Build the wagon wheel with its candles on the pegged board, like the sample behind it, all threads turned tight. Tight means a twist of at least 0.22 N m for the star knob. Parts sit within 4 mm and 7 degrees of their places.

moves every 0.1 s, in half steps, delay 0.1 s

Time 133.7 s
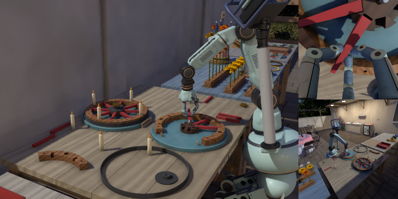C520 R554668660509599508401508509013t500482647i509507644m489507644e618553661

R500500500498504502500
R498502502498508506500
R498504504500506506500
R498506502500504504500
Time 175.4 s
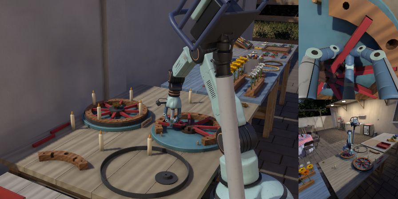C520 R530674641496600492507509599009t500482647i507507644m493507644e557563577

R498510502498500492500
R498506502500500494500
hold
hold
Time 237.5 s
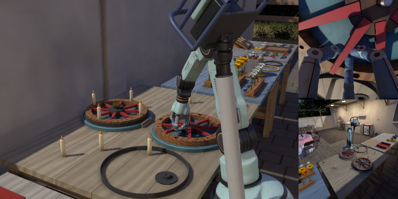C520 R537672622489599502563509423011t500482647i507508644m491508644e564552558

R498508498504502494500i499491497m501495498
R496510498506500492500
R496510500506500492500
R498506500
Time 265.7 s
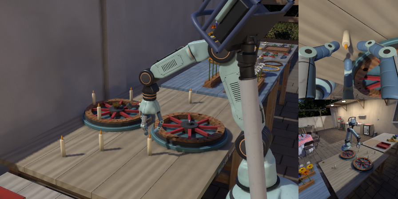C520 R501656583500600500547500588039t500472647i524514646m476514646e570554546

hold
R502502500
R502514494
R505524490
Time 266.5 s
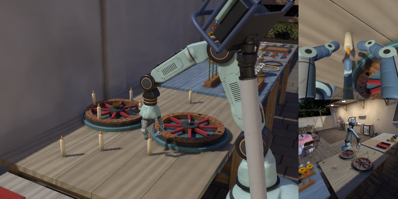C520 R502662581500600500547500588039t500472647i524514646m476514646e568555546

R500528500
R500524500
R500516500
hold
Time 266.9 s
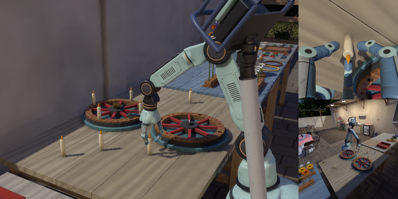C520 R502668581500600500547500588039t500472647i524514646m476514646e566556548

hold
hold
Rt500506500i496498500m504498500
hold
Rt500506500i496498500m504498500
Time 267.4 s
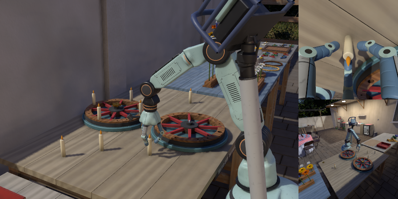C520 R502668581500600500547500588036t500475647i523513646m477513647e566556548

Rt500506500i496498500m504498500
Rt500505500i496498500m504498500
Rt500506500i496498500m504498500
Rt500506500i496497500m504497500
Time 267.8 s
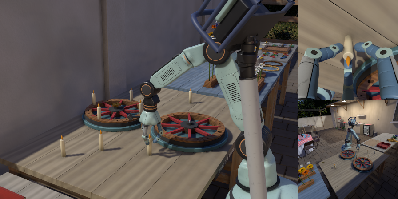C520 R502668581500600500547500588025t500481647i519511646m481511647e566556548

Rt500506500i496497500m504497500
Rt500506500i496497500m504497500
Rt500502499i499499499m502499499
Rt500505497i495497497m506497497
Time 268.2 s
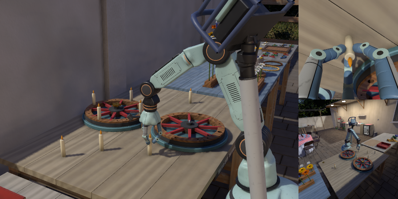C520 R502668581500600500547500588017t500487648i516509647m484509647e566556547

Rt500508495i490494494m510494494
Rt500509495i488493494m511493494
hold
R504490502
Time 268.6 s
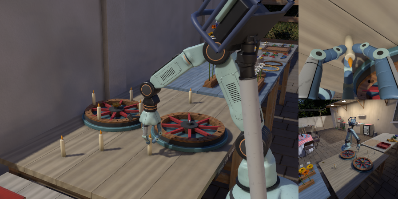C520 R502668581500600500547500588015t500488646i515509646m485508646e566556548

R514472507
R533458518
R558454535
R574456546
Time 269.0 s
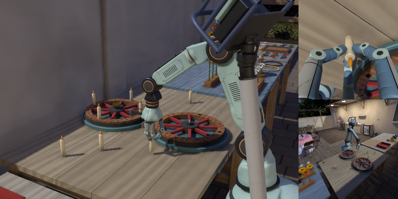C520 R507662584499600500547500588015t500488646i515509646m485508646e573553545

R583460550500500498500
R585462553
R581466550
R570480542
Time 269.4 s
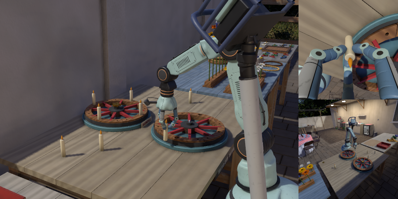C520 R525653595499600500547501588015t500488646i515509646m485508646e582550541

R548504531
R527516517
R512512509
Rm511495494
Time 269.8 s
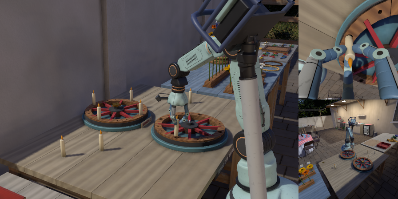C520 R534653601500600500547501588015t500488646i515509646m485508646e582549541

hold
hold
hold
hold
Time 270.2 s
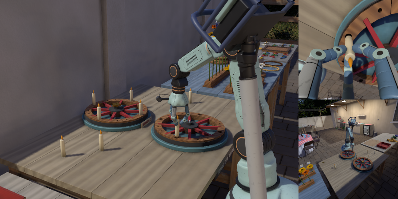C520 R534654601500600500547500588015t500488646i515509646m486509646e582550541

R498502498504500500500
R498506496506500502500
R500508496
R502508498
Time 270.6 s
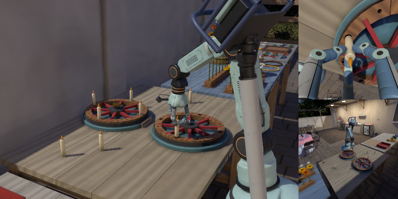C520 R534654600499600502547498588015t500488646i515509646m486509646e583549540

R500506500
R500506500
R500506500
R500506500
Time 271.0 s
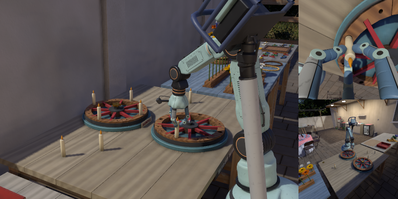C520 R534656600499600502547498588015t500488646i515509646m486509646e583549541

R500508500
R500510500
R500512500
R500512500
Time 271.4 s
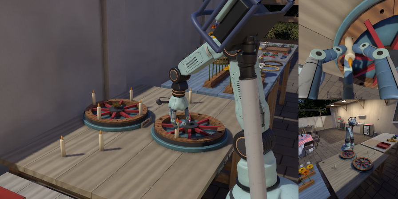C520 R534658600499600502547498588015t500488646i515509646m486509646e582550541

R500510500
hold
hold
Rt500506497i490495495m509495496
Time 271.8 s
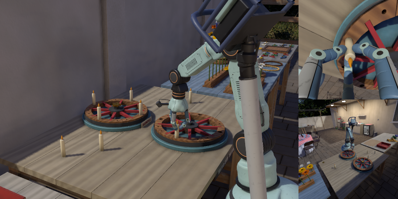C520 R534659600499600502547498588015t500488646i515509646m485509646e581550542

Rt500503499i496498498m504498498
Rt500499500i501500500m499500500
R500494500t500497500i502501500m498501500
R500472500t500495500i504502500m496502500
R494448500t500485500i511506500m489506500
R464442496t500487500i509505500m491506500
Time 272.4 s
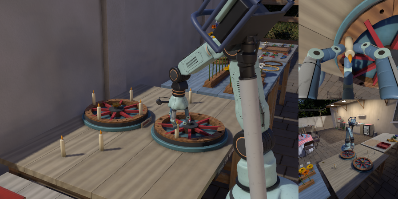C520 R533653600499600502547498588026t500481647i519511646m481511646e583549540

R426452492t500491500i505503500m495503500
R398474489
R384492488498500500500
R380502488
